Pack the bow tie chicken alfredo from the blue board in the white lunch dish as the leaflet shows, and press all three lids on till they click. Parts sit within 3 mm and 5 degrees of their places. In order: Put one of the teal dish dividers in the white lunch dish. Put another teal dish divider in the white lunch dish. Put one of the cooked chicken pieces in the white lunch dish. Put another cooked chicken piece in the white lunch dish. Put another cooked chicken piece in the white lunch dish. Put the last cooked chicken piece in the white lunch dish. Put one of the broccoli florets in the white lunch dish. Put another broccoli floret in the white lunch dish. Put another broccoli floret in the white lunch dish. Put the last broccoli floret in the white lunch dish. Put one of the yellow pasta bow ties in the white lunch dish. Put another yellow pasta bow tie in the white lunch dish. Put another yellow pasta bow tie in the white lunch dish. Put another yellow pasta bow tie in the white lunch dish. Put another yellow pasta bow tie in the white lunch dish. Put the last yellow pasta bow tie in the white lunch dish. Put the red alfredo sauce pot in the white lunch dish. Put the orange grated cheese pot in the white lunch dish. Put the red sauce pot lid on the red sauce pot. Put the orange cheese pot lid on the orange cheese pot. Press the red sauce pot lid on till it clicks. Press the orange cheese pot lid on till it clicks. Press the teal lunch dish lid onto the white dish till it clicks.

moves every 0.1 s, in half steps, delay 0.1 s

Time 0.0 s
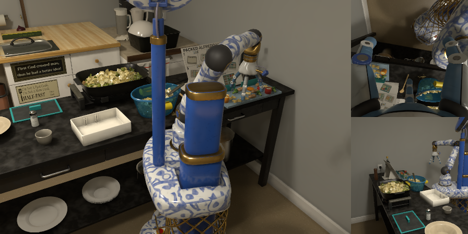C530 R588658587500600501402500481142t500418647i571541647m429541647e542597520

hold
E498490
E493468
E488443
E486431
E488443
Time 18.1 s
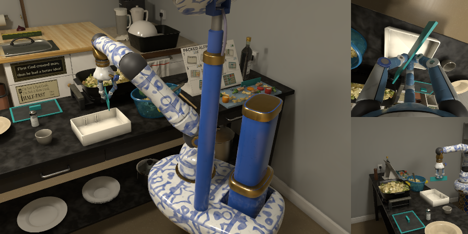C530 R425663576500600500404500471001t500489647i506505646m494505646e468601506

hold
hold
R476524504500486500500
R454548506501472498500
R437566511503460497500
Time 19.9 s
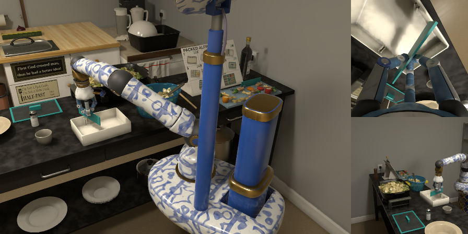C530 R401688579502600505434505425001t500489647i506505646m494505646e455621516

R502526501498498496500
R500526500
R498518499
R501510498500510500500
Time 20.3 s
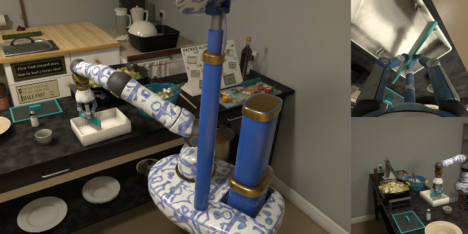C530 R402693579504600504435506424001t500489647i506505646m494505646e454623517

R500506500500522500500
R499502502500530500500
R499500502500532500500
R502500501500526500500
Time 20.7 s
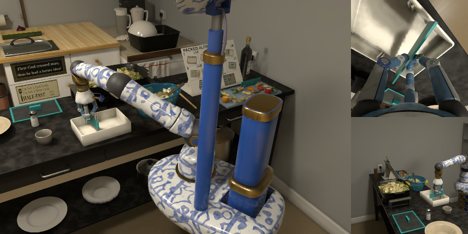C530 R401694579505600503421506438001t500489647i506505646m494505646e453624517

R502500501500518500500
hold
hold
hold
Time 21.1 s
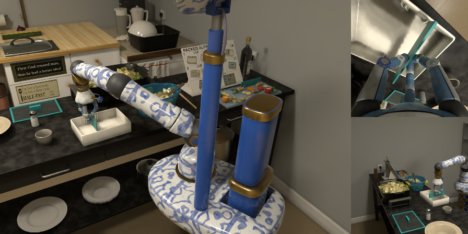C530 R402694579505600502417506445001t500489647i506505646m494505646e453625518

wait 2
R500502500500502500500
R500506500498502499500
R500508500
R499510502
R500500500
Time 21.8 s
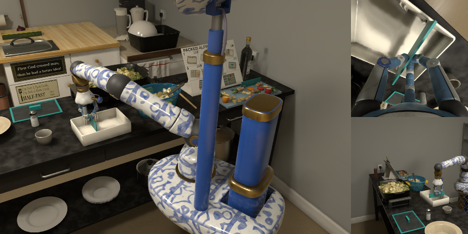C530 R402695579506600502416506445001t500489647i506505646m495505646e453626518

hold
hold
hold
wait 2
R508480493500494500500
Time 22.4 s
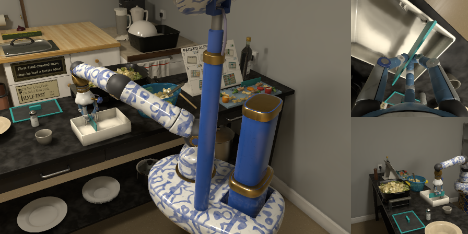C530 R401695579506600502416506445001t500489647i506505646m495505646e453625518

R517462485500488500500
R526458477498476499500
R531466474498466499500
R527478476498470499500
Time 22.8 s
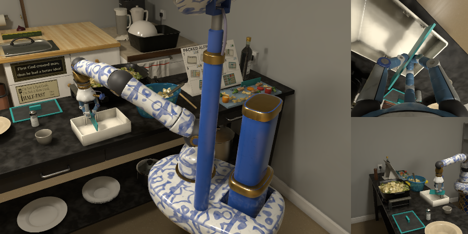C530 R405688576505600502424506435001t500489647i505505645m494504646e456616513

R521486481498480499500m510494494
R512494489500490497500
hold
hold
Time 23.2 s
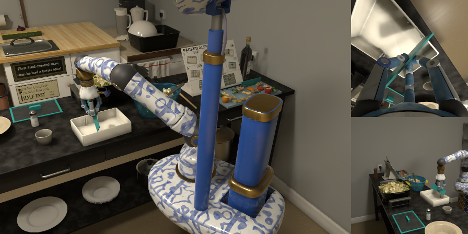C530 R409685573505600503433506426002t500489647i504506645m493503646e458612510

hold
hold
R501500498499504502500
R500496500499508502500
R500494500499512502500
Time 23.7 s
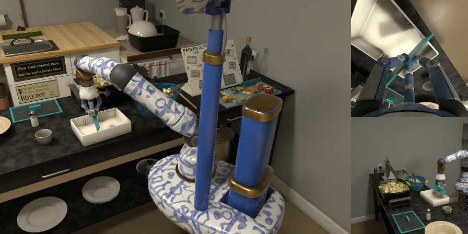C530 R409685573505600503432505427002t500489647i504506645m493503646e458612510

R499494502497514503500
R500496500497514503500
R500496500497514503500
R500496500497514503500
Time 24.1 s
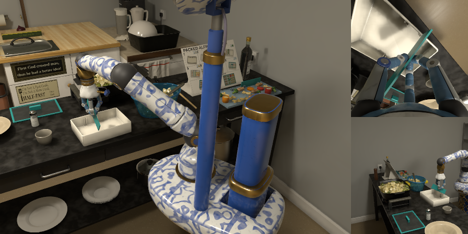C530 R409684573503600501425503434001t500489647i505506645m494504646e459612511

R502496501499514504500
R500496500499514504500e498500493
R498496499500512503500
R498498499499508502500
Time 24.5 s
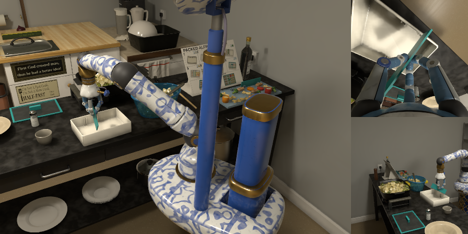C530 R409683573500600500418500442001t500489647i505506645m494504646e459612510

hold
hold
hold
hold
R501500498500498500500
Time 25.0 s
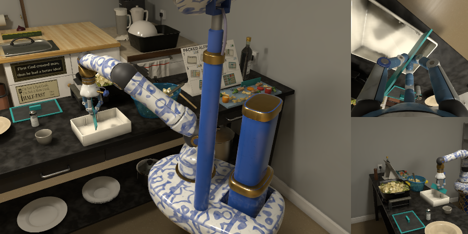C530 R408683573500600499417499444001t500489647i505506645m494504646e459612510

R501500496500494500500
R502498494500494500500
R501498496500494500500
R501500496500494500500
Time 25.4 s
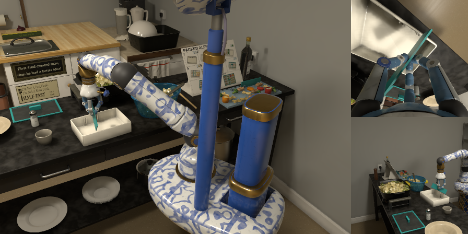C530 R409683572500600499419499442001t500489647i505506645m494504646e459611509

R499500494500492500500
R499498494500492500500
R500498497500494500500
R500500497500494500500
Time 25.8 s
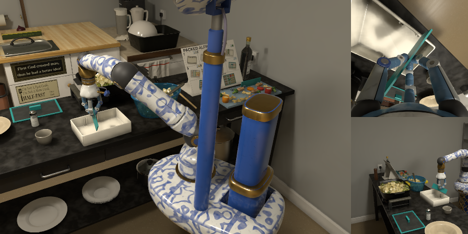C530 R409683571500600499422499437001t500489647i505506645m494504646e460610509

R501500496500494500500
R501498496500494500500
R501498496500494500500
R500500497500494500500
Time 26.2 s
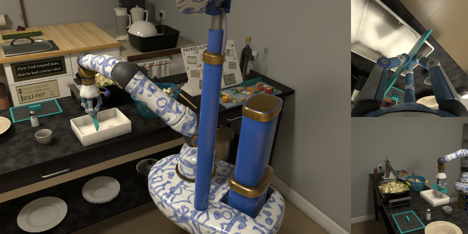C530 R409683571500600499425499434001t500489647i505506645m494504646e460610508

R500500497500494500500
R500500497500494500500
R501500496500494500500
R501500496500494500500
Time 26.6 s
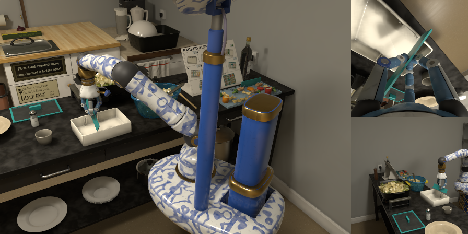C530 R408683570500600499428499431001t500489647i505506645m494504646e460609508

R501502498502492501500
R501506498
R500508500500496500500
R496512505
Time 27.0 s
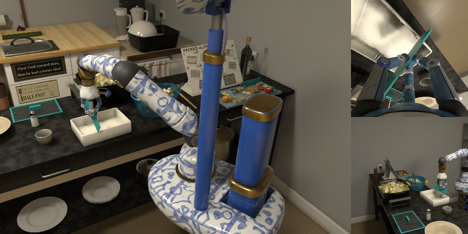C530 R409684569499600500431500428001t500489647i505506645m494504646e460609508

R494514511
R493514512
R491512511
R491512511
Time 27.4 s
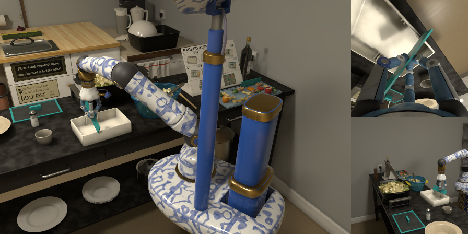C530 R407687571500600500432500427001t500489647i505505645m494504646e459612510

R493514512
R493514512
R494516511
R494516511
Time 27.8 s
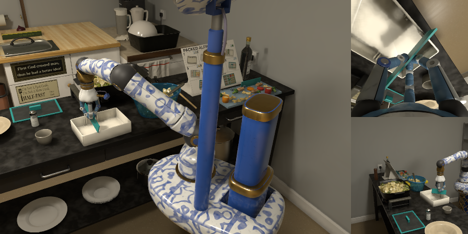C530 R406690574500600500432500427001t500489647i505506645m493504646e457615513

R495516509
R497516507
R495516506
R496510505
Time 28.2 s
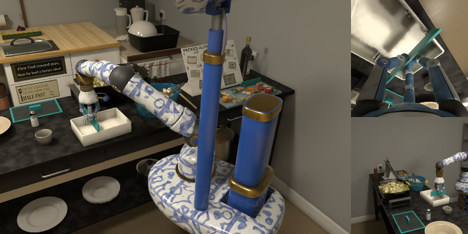C530 R405693575500600500432500427001t500489647i505506645m493503646e456617514

hold
hold
hold
hold
R500494500501496498500
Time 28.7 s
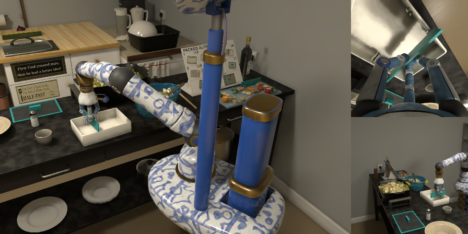C530 R404694576500600500432499427001t500489647i505505645m493503646e456617515

R499490502503492497500
R499490502504490495500
R497494503504490495500
R497498503505490497500
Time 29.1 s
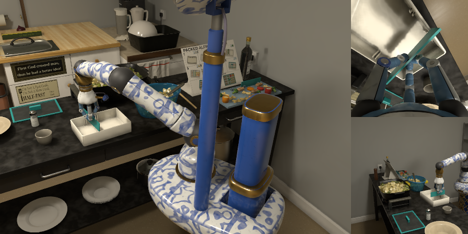C530 R404692576502600502437503423001t500489647i505505645m493504646e456618515

R497502503505490497500
R496500502504490495500
R496500502504490495500
R497500503505490497500e492508494
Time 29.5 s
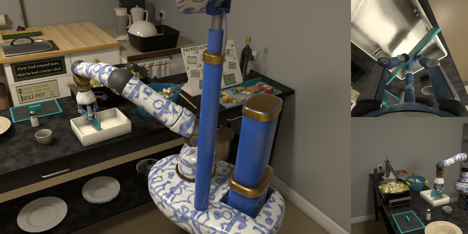C530 R403693577505600505443507418001t500489647i505505645m493504646e455619514

R497500503505490497500
R496502502504488495500
R497506503503490497500
R499510502503494500500
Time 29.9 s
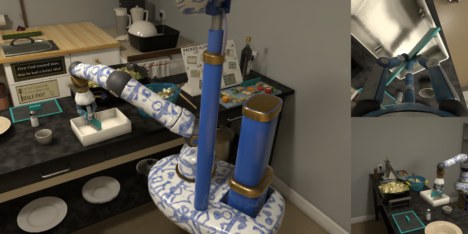C530 R403693578507599509449511415001t500489647i505505645m493504646e454621514

R500514500503500500500
R500510500501510498500
R499504502500522500500
R499500502500528500500
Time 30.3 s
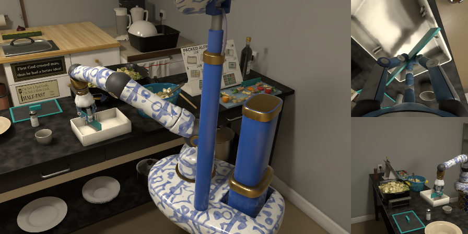C530 R402695578508599509441512420001t500489647i505505645m493504646e453622513

R499500502500530500500
R498500499500526500500
R498500499500518500500
R500500500500510500500
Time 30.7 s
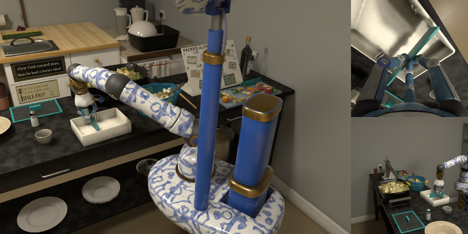C530 R402695578510599508430512430001t500489647i505505645m494504646e452624515

hold
hold
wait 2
R500498500496492499500
R499498502490486497500
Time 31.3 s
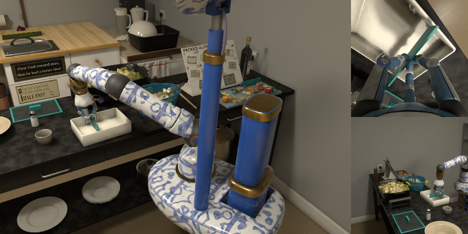C530 R402695578510599507429512431001t500489647i505505645m494504646e452624516

R500498503488482496500
R500498503488482496500
R500498503488482496500
R500500503488486496500
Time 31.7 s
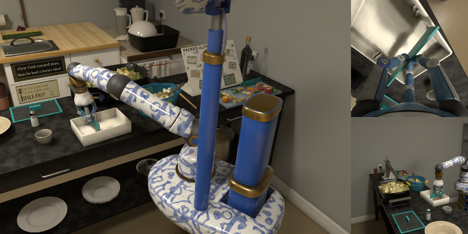C530 R402695578513599501439508421001t500489647i505505645m494504646e453628522

R500500503493500499500
R499500502497516500500
R500500500500524500500
R499502502500526500500
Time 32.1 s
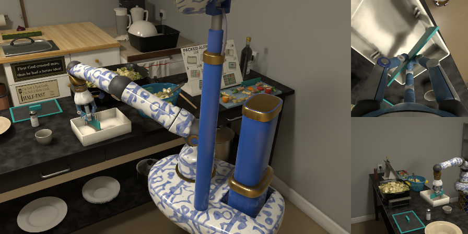C530 R402695578514599496435506424001t500489647i505505645m494504646e453631525

R502500501500526500500
R500502500500524500500
R500500500500514500500
hold
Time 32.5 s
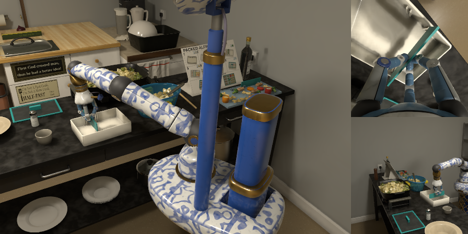C530 R402696578513599494424506436001t500489647i505505645m494504646e453631527

hold
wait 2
R501500498
R501502496504498498500e494500482
R501502496506496499500
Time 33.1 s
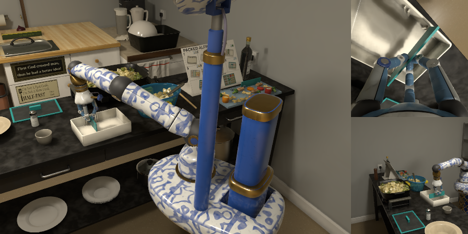C530 R402696578514599495424507435001t500489647i505505645m494504646e453631525

hold
R500500500
R500504500501500498500
R500508500
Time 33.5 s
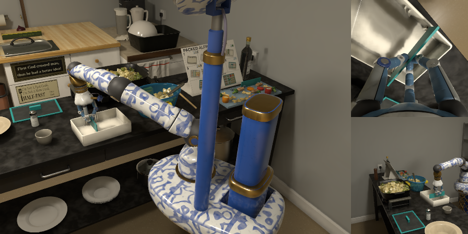C530 R402696578514599496425508435001t500489647i505505645m494504646e452631524

R500508500
R500508500
R500508500
R500506500
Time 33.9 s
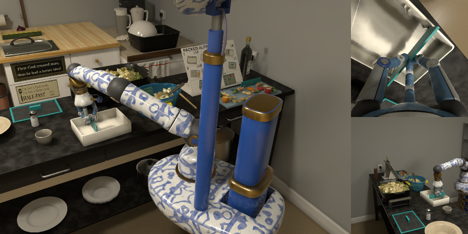C530 R402698578514599497425509435001t500489647i505505645m494504646e452632523

hold
hold
hold
R502502501
R502506501
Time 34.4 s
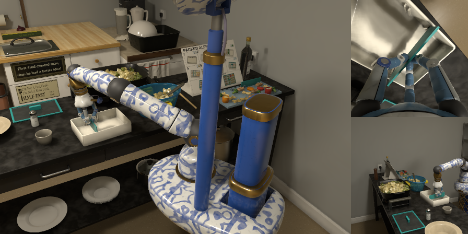C530 R402699578514599497425508435001t500489647i505505645m494504646e452632523

R500508500
R500510500
R500510500
R501510498
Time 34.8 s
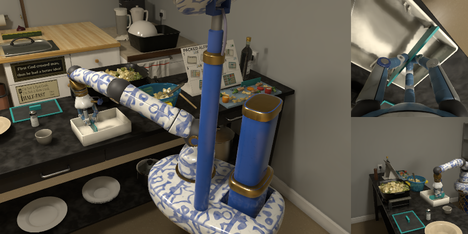C530 R402701578514599497425508435001t500489647i505505645m494504646e451632523

R501510498
R500510500
R500510500
R500510500
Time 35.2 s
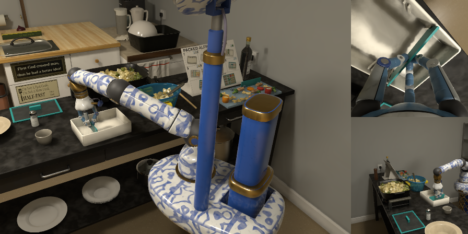C530 R402703578514599497425509435001t500489647i505505645m494504646e451633523

R500510500
R500510500
R500510500
R500510500
